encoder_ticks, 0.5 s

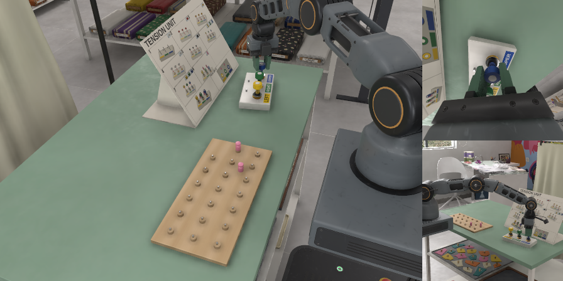R joints 48 72 42 0 66 8, 483 -466 78, 0 0 -100, -83 -56 0, 27. Torso joints 496. Base. Camera 153 664 701, 33 -70 -63, -92 -40 -4
2592,2871,2526,2048,2798,2139,27,496,0,0,2048

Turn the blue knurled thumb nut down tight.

2592,2877,2515,2051,2802,2874,22,496,0,0,2048
